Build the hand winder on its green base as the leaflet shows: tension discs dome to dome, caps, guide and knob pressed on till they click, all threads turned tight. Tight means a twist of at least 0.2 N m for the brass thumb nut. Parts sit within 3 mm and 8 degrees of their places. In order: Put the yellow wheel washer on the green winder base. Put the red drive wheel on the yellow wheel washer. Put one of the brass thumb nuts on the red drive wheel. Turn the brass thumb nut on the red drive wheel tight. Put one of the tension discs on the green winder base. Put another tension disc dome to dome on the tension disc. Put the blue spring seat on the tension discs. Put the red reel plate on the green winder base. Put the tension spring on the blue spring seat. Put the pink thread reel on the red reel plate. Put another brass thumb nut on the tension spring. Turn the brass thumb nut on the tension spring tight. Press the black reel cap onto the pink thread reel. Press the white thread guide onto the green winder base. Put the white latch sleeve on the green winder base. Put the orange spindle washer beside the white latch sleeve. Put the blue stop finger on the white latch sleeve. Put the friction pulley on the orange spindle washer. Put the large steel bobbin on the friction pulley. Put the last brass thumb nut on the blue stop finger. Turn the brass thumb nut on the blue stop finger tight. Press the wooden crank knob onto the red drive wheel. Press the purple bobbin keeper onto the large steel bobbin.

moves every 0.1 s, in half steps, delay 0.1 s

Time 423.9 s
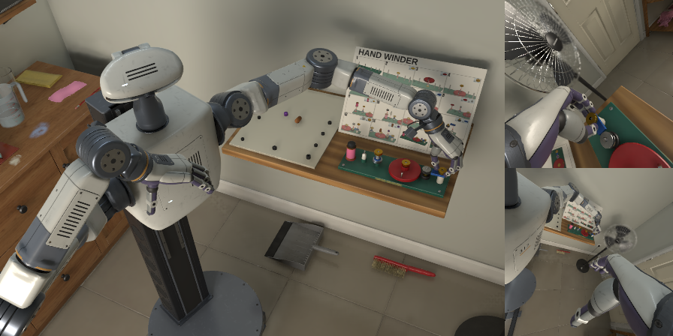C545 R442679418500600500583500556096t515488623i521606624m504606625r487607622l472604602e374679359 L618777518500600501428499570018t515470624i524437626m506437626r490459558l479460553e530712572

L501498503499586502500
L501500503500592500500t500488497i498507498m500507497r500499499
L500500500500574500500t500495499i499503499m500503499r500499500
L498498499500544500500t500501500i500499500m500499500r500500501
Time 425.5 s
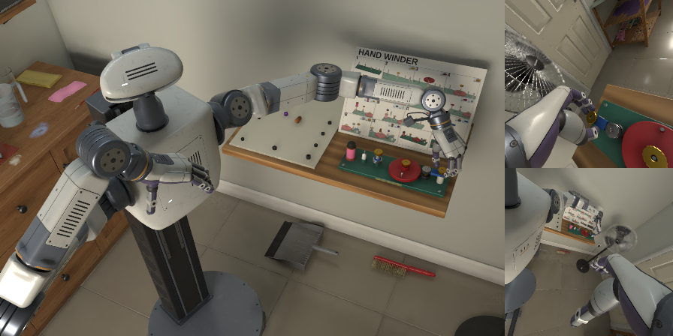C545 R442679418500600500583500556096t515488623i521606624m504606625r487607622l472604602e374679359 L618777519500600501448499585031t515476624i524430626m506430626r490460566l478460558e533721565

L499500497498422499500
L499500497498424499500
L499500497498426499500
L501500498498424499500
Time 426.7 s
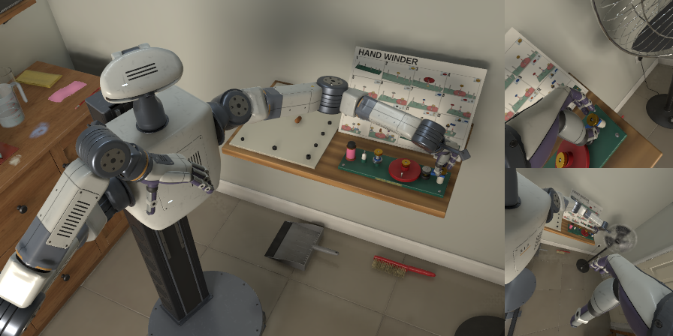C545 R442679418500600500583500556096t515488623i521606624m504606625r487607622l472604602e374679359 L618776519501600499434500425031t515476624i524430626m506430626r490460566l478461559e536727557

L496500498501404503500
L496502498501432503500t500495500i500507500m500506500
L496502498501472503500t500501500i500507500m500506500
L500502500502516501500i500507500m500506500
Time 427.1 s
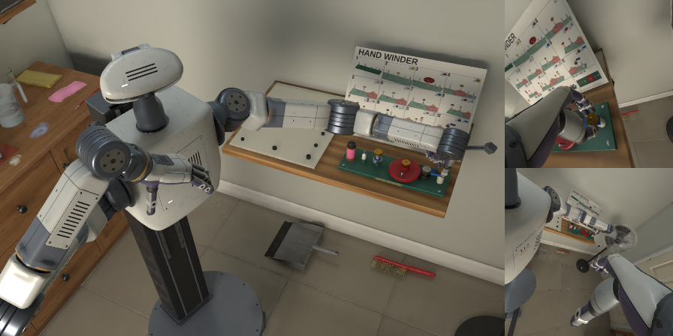C545 R442679418500600500583500556096t515488623i521606624m504606625r487607622l472604602e374679359 L618776518501600500486500401021t515473625i524436626m506436626r490460566l478461559e542732536

L499500502502566501500t501496499i499503499m500502499e482492576
L500502500500600500500t501490498i498504498m500503498r500500498l501500499
L498500499500616500500t501487497i498504498m500503498r500500497l501500497
L498500499500618500500t500487497i499506498m500504498
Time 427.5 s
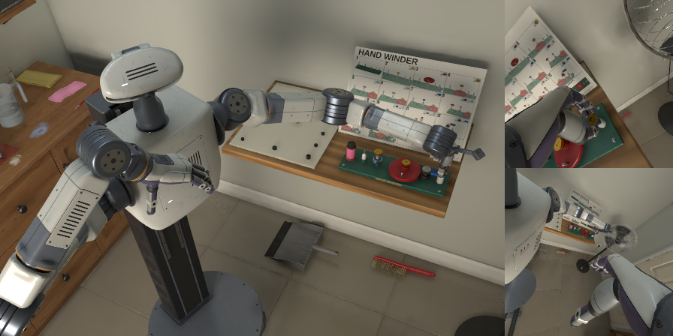C545 R442679418500600500583500556096t515488623i521606624m504606625r487607622l472604602e374679359 L618777519500600500443501418019t516472624i524438626m506439625r490460565l479461558e539731547

L498500499499618502500t500487497i499507498m500505498r500500497
L498500499499616502500t499486496i499508497m500506497r500500497l501500498
L498498499499610502500l501499498
L498500499497602501500i499509497r500500497l500500498
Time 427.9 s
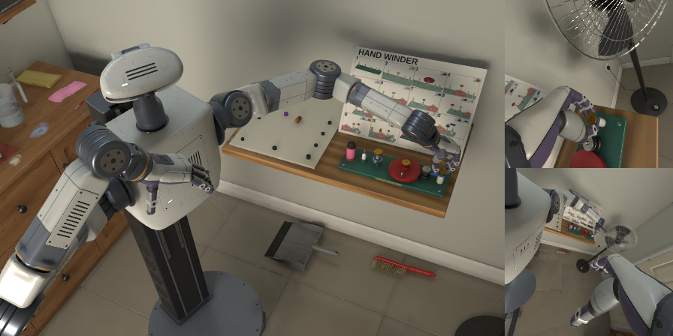C545 R442679418500600500583500556096t515488623i521606624m504606625r487607622l472604602e374679359 L618777519500600501401500483018t516470624i524437626m507438625r490460562l479460555e532720567

L498500499497590501500t499488497m499508497l500500498
L497498501498582499500t500489497r500499497l500500498
L499498502498576499500
L499498502498574499500
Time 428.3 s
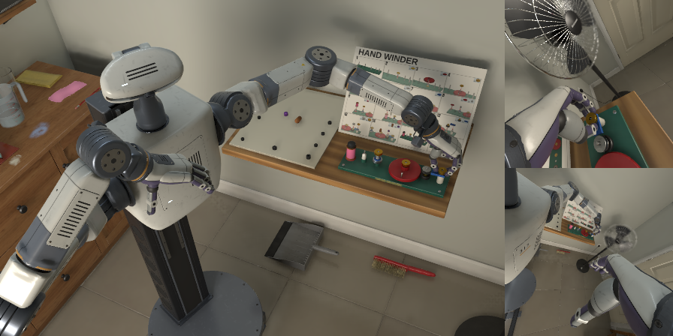C545 R442679418500600500583500556096t515488623i521606624m504606625r487607622l472604602e374679359 L618777518500600501412499548017t514470624i525437626m506437625r490460558l479460553e529711573

L500498500499574502500i498509497r500499498l500499499
L500498500499576502500
L501498503499582502500
L501498503498592499500t501488497r499499499l500499499
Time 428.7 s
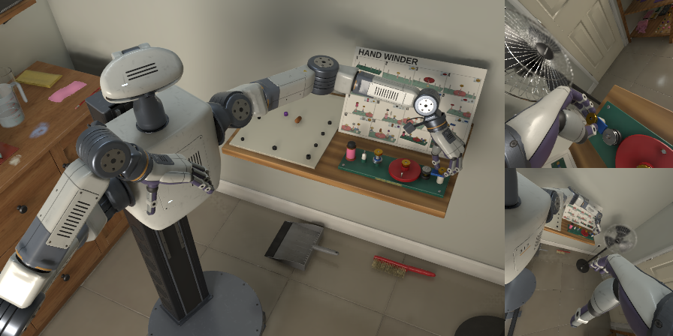C545 R442679418500600500583500556096t515488623i521606624m504606625r487607622l472604602e374679359 L618777518500600501442499581017t514470624i524438625m506437625r490459557l478459552e531717570

L499498502498588499500t500493498i499505498m500505498r500499500
L498500499500564500500t499499500i500501500m500501500r500500501l500500501
L498498499502534501500t499502500i500499500m500498500r500501500l500501501
L497498501502514501500t499503500i500496500m500496500
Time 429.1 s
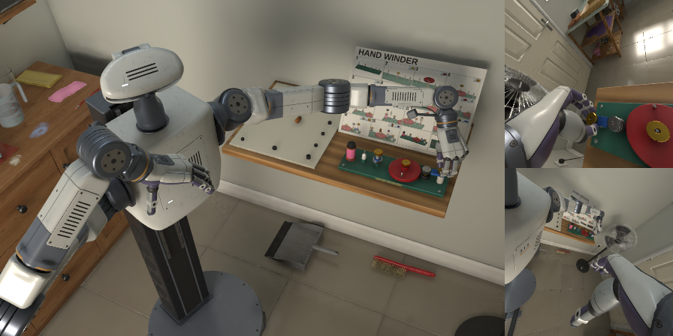C545 R442679418500600500583500556096t515488623i521606624m504606625r487607622l472604602e374679359 L618777518501600500488500599019t515471624i525437626m506437626r490458557l478459552e538726554

Lt500505500i500493500m500493500r500501501l500501501
Li499494500m500493500r500500504l501501504
Li499497500m500496500r500501504l501501503
L500500500500498500500t500501500m500499500r500500506
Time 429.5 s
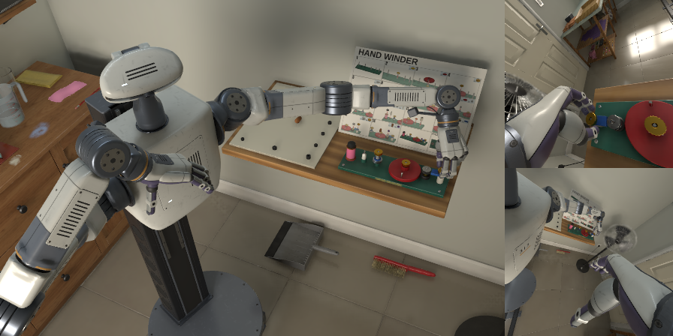C545 R442679418500600500583500556096t515488623i521606624m504606625r487607622l472604602e374679359 L618777519500600500492500600031t515476624i524430626m506430626r490459559l478460554e540725551

L502500501500472500500l500500502
L501500503500440500500r500500504
L499500502500418500500
L498498499498412499500r500500502l500500502
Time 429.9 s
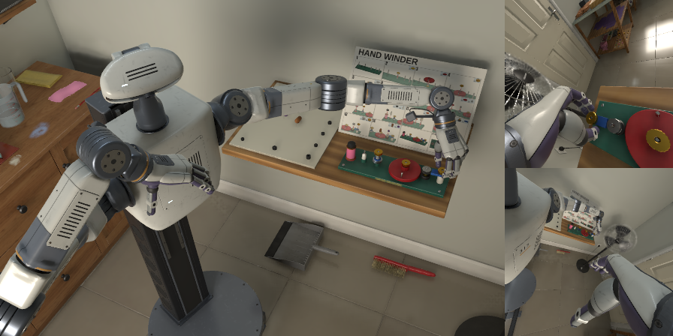C545 R442679418500600500583500556096t515488623i521606624m504606625r487607622l472604602e374679359 L618777519500600502460499592032t515477624i524430625m506429626r490460565l478460557e534724563

L499498497498412499500
L498500495498416499500
L498500495498422499500l501500501
L499500497498424499500
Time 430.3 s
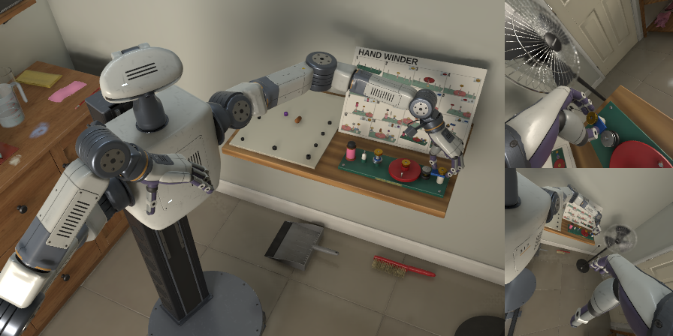C545 R442679418500600500583500556096t515488623i521606624m504606625r487607622l472604602e374679359 L618777519499600501421499561032t515477624i524430625m506429626r490460566l478460558e529715571

L500500500498422499500
L500502500498418499500l500501501
L503500499499412497500
L503498499501400498500
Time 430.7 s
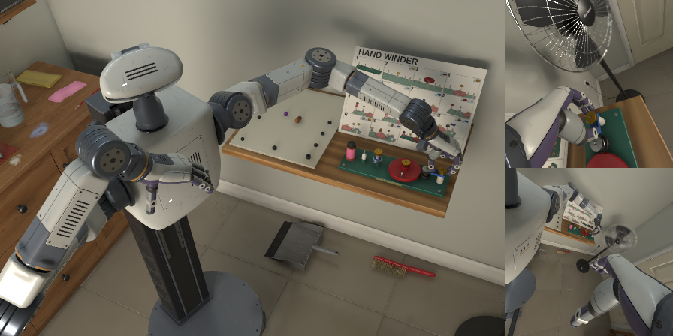C545 R442679418500600500583500556096t515488623i521606624m504606625r487607622l472604602e374679359 L618777519500600500401500512032t515477624i524430625m506429626r490460566l479461559e529713573

L503498499500388500500e529574438
L502500501500382500500
L500502500502378501500e542568394
L498502499501378503500
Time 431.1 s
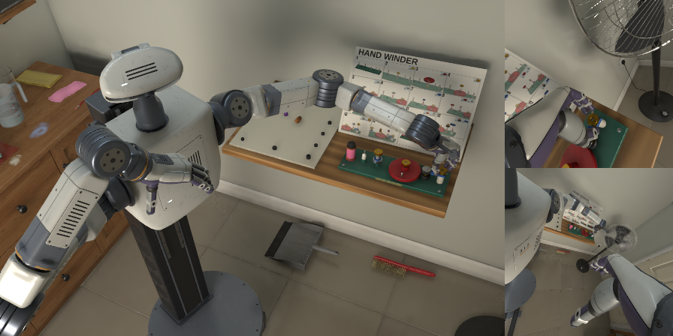C545 R442679418500600500583500556096t515488623i521606624m504606625r487607622l472604602e374679359 L618777519501600499419500442032t515477624i524430625m506429626r490460566l479461560e534725563

L497500496501382503500t500495500i500505500m500506500
L497502496501398503500
L497502496502420501500t500495500i500505500m501506500
Lt501501500i500506500m501506500
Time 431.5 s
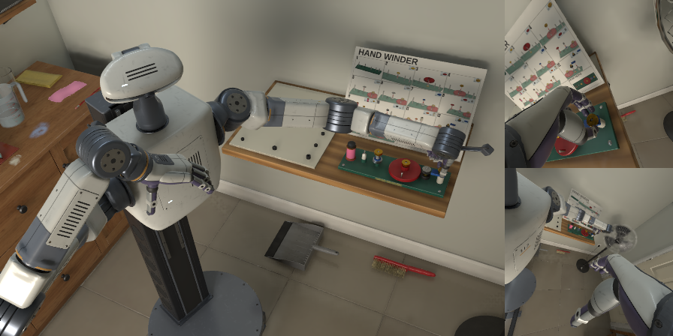C545 R442679418500600500583500556096t515488623i521606624m504606625r487607622l472604602e374679359 L618777519501600499479500402024t514474625i524434626m506435626r490460566l479461560e541733540

L498500499502500501500t501502500i500505500m500506500
L499502502501552503500t501498499i500501499m500501499e486494563
L500502500499594502500t501492499i499502499m499503498r500500499l500499499
L498502499499616502500t501486497i499505498m500505497r500500497l501500498
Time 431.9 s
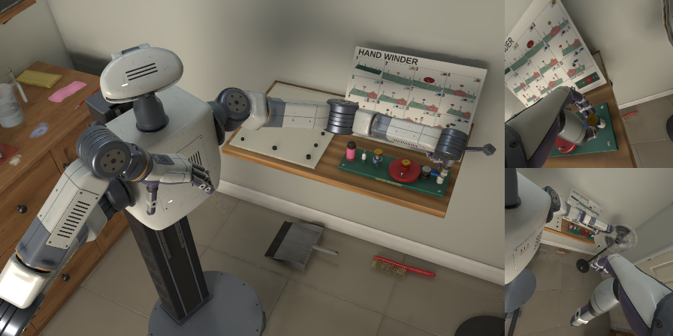C545 R442679418500600500583500556096t515488623i521606624m504606625r487607622l472604602e374679359 L619777519500600500469501405021t515474624i524438625m506438626r490460566l479461560e541733537

L498498499500620500500t501484496i499506498m500506497l501500497
L497498501500620500500t499486496i499507498r500500497l501499497
L498498499499620502500m500507497r500500497l501500497
L498498499499616502500i499508498r500500497l500500498
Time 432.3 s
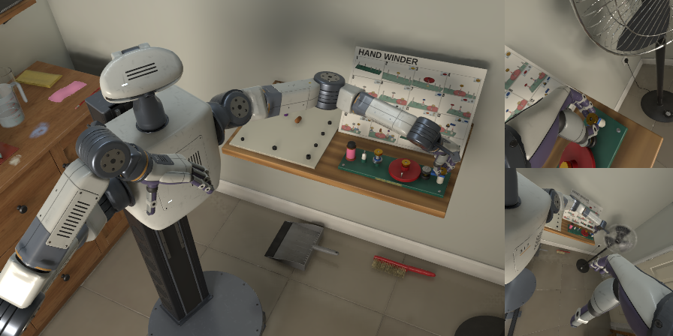C545 R442679418500600500583500556096t515488623i521606624m504606625r487607622l472604602e374679359 L618777518500600501410501456018t517471624i524437625m506438625r490460563l479460556e534726561

L498498499497610501500r500500497l500500498
L497498501497598501500
L497498501498586499500r500499497l500499498
L499498502498578499500
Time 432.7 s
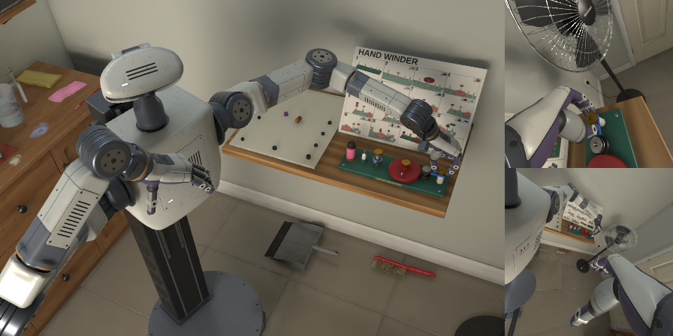C545 R442679418500600500583500556096t515488623i521606624m504606625r487607622l472604602e374679359 L618777518499600501403499526018t516470624i524437626m507437625r490460560l479460554e529713572

L499498502498576499500
L499498502498576499500t500489497m499509497r499499498l500499498
L499498502500576500500
L501498503500578500500
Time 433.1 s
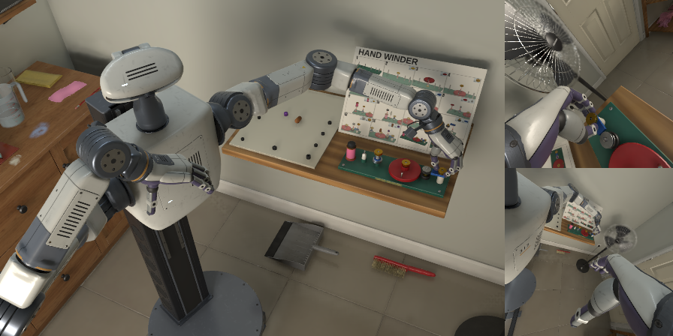C545 R442679418500600500583500556096t515488623i521606624m504606625r487607622l472604602e374679359 L618777518500600501428500570018t515470624i524437625m506437625r490459557l478459552e529714572

L501498503499588502500r500498499l500499500
L501498503499592502500t500491498i499507498m500507498r500499500
L500500500499574502500t499497499i499503499m500502499
L498500499500546500500t499501500i500499500m500499500r500501500l500501500
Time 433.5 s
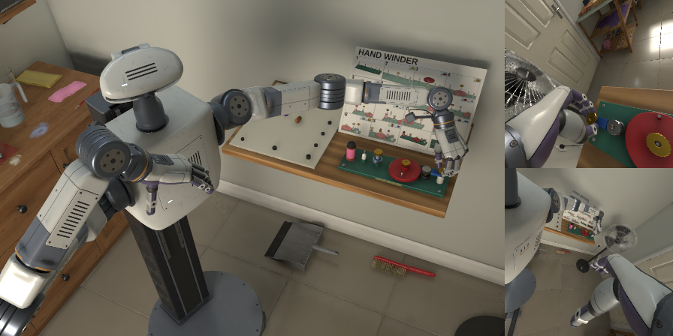C545 R442679418500600500583500556096t515488623i521606624m504606625r487607622l472604602e374679359 L618777518500600500478500597018t516470624i524437626m506438626r490457556l478458551e535725559

L497498501500520500500t499503500i500497500m500496500r500501500
Lt499504500i500495500m500495500
Lt499505500i500494500m500493500r500502503l500500502
Lt500503500r500501506l501501503
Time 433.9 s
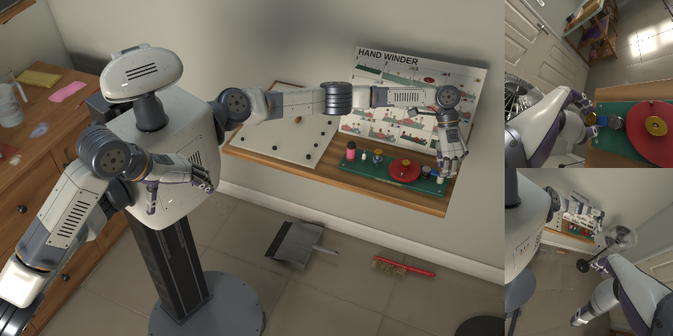C545 R442679418500600500583500556096t515488623i521606624m504606625r487607622l472604602e374679359 L618777519501600500491500600026t515474624i524433626m506433626r490459556l478459551e539726551

Lt500501500i500498500m500498500l501502506
Lr500500503
L500500500500498500500r500500502l500500503
L501502503500470500500r500500502l500500502
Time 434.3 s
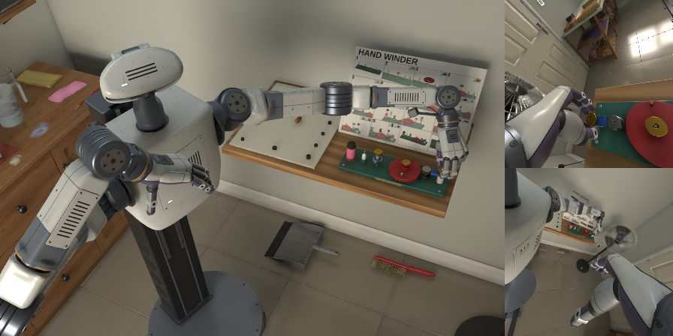C545 R442679418500600500583500556096t515488623i521606624m504606625r487607622l472604602e374679359 L618777518500600500491500600031t515476624i524430626m506430626r490460562l478461557e539726550

L501500503500438500500r500500502
L499498502500418500500r500500502l501500502e450464603
L498496499498412499500r500500502
L497500496498412499500
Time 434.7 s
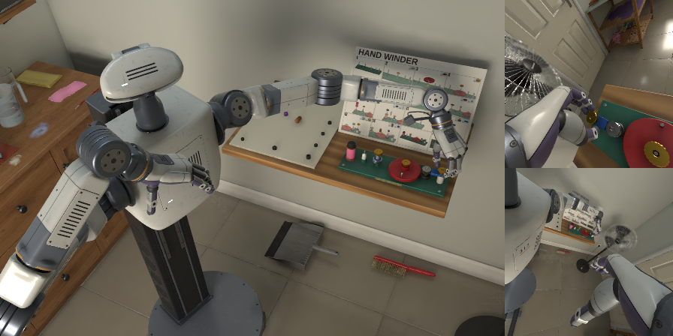C545 R442679418500600500583500556096t515488623i521606624m504606625r487607622l472604602e374679359 L618777519500600501446499584031t515476624i524430626m506430626r490460565l479461559e532720567

L498500495498418499500
L498500495498422499500
L499500497498426499500
L498500499498422499500
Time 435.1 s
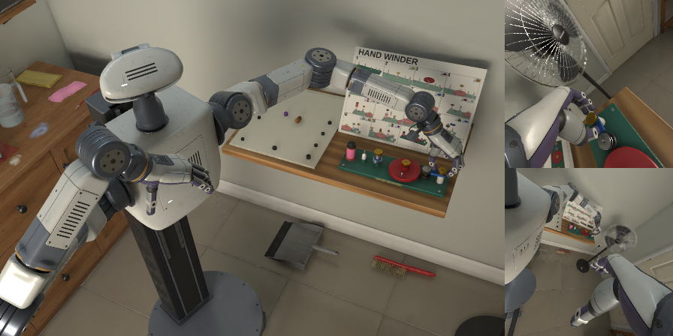C545 R442679418500600500583500556096t515488623i521606624m504606625r487607622l472604602e374679359 L618777518500600501413499550031t515476624i524430626m506430626r490460566l479461560e529713573

L500500500500416500500
L503498499500410500500
L504500500501398498500
L503500499501386498500
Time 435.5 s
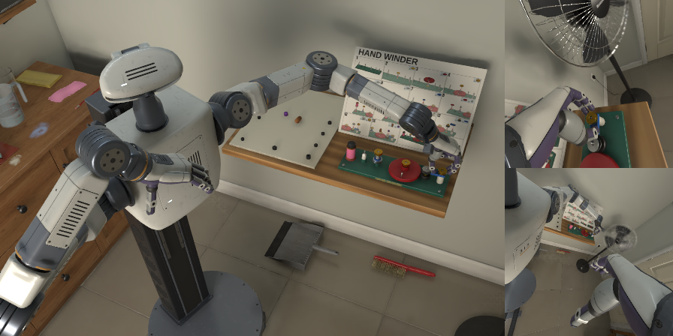C545 R442679418500600500583500556096t515488623i521606624m504606625r487607622l472604602e374679359 L618777519499600500400499495031t515476624i524430626m506430626r490460566l479461560e530715571

L500500500501378498500
L500500500500376500500e542566391
L501502498499376502500
L499500497501378503500t500496500i500506500m500505500
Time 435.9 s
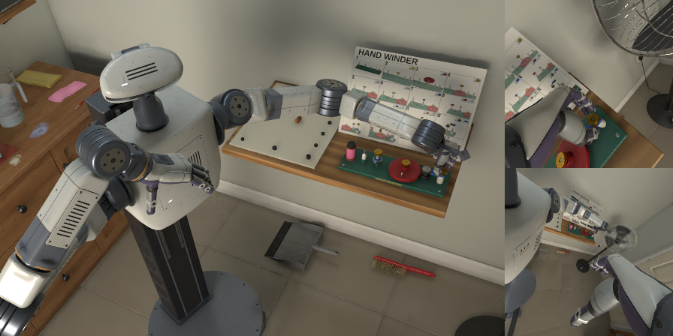C545 R442679418500600500583500556096t515488623i521606624m504606625r487607622l472604602e374679359 L618777519501600499435500424031t515476624i524430626m506430626r490460566l479461560e536729556

L496502496501394503500t500501500m500506500
L496502496501416503500t500501500i500506500m500506500
L496502498501448503500i500506500m500506500
Li500506500m500506500
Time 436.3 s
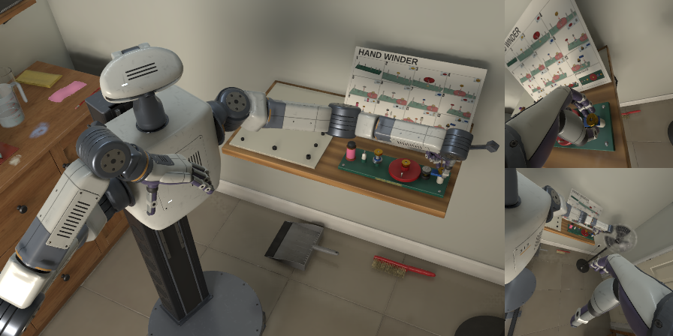C545 R442679418500600500583500556096t515488623i521606624m504606625r487607622l472604602e374679359 L618777518500600500499500400025t515476624i524437626m506436626r490460566l479461560e543732530

L498500499502496501500t500497500i499503499m500502499
Lt501485496i498507497m500506496r500500498l500500498
Lt503472490i497513494m500512493r500500497
Lt504463484i497519492m499517491l500500497
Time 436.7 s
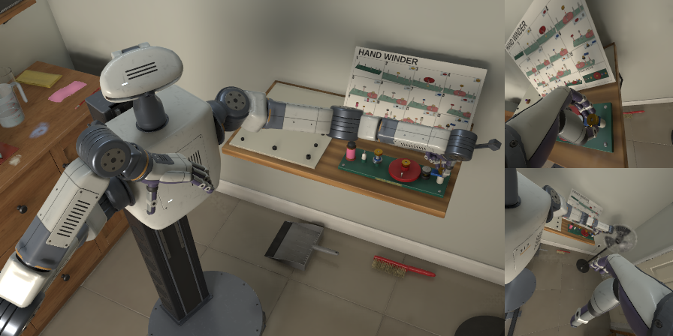C545 R442679418500600500583500556096t515488623i521606624m504606625r487607622l472604602e374679359 L618777519500600500501500400019t515473624i524439625m506439625r490460565l479461559e543732529

Lt504465485i497520492r500500497
L498500499500506500500i496521491m499518491r500500497l501499498
L500500500500516500500t504466485l501499498
L500500500500540500500m500517492r500500497l501499498e491502554
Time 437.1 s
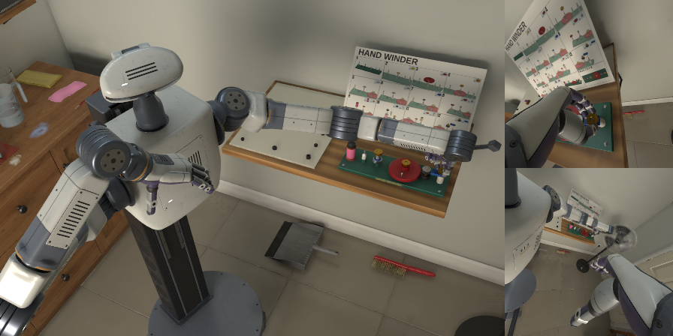C545 R442679418500600500583500556096t515488623i521606624m504606625r487607622l472604602e374679359 L618777518500600501498501400016t516471623i524439625m506440624r490460561l479460556e543732529

L502500501498574499500
L500500500500600500500t503465484r500499497l500500498
L500500500500612500500
L500500500499614502500l500500498
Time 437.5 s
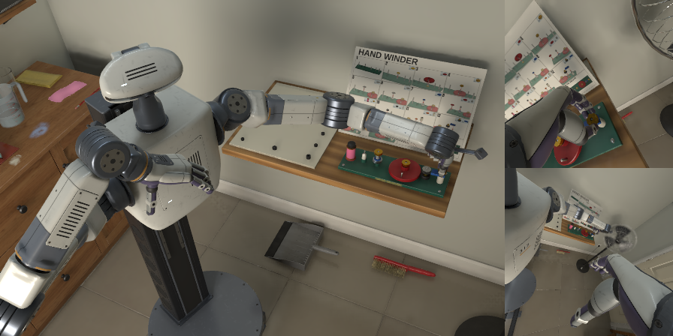C545 R442679418500600500583500556096t515488623i521606624m504606625r487607622l472604602e374679359 L618777519501600501449501414016t516471623i523439625m506440624r490459558l479459553e540732545

L500500500499614502500
L498500499499614502500t502465484r499499499l500499498
L498500499499614502500
L496500498497608501500
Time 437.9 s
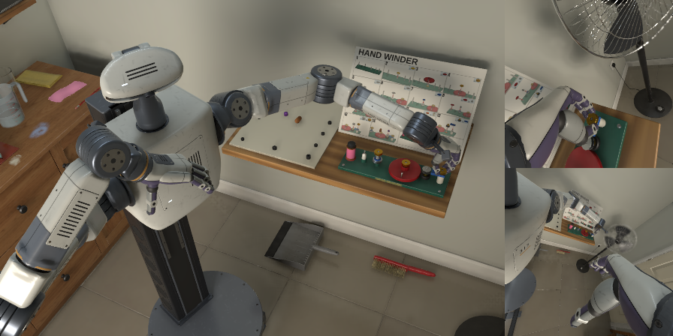C545 R442679418500600500583500556096t515488623i521606624m504606625r487607622l472604602e374679359 L618777519500600501403500475016t516470623i523438625m506440625r490458557l478459551e532723565

L496500500498592499500t502466485i497522491r500499499
L497500501498582499500
L497500501499576502500
L499500502497574501500
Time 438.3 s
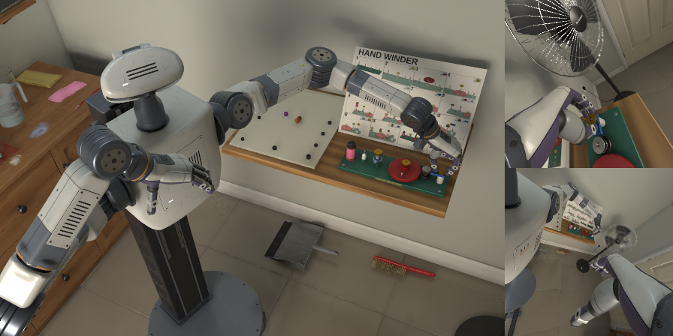C545 R442679418500600500583500556096t515488623i521606624m504606625r487607622l472604602e374679359 L618777518500600501407500537016t514470623i523438625m506439625r490458556l478459551e529712573

L499500502497574501500
L498500504500576500500
L500500504502586501500e523556454
L500500504501592503500
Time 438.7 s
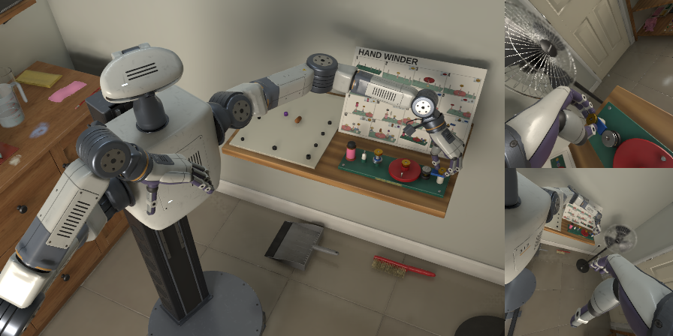C545 R442679418500600500583500556096t515488623i521606624m504606625r487607622l472604602e374679359 L618777518501600501443500582016t514470623i523438625m506439625r490458556l478459551e531719568

L501500503499590502500
L499500502499576502500
L497500501499548502500
hold
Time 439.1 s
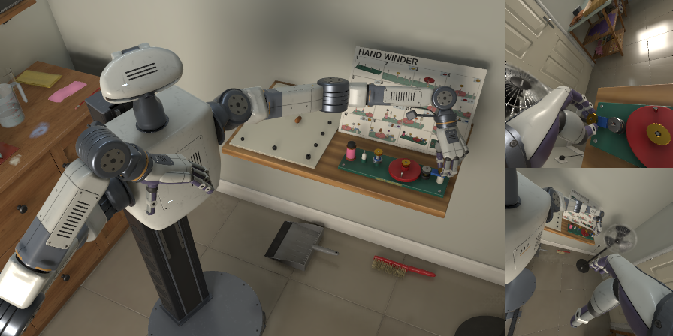C545 R442679418500600500583500556096t515488623i521606624m504606625r487607622l472604602e374679359 L618777518501600500487500599016t514470623i523438625m506439625r490458556l478459551e537726555

hold
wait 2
Lt502482494i499511496m500510495
Lt501500500i500500501m500501500
Lt500502500i500498500m500498500
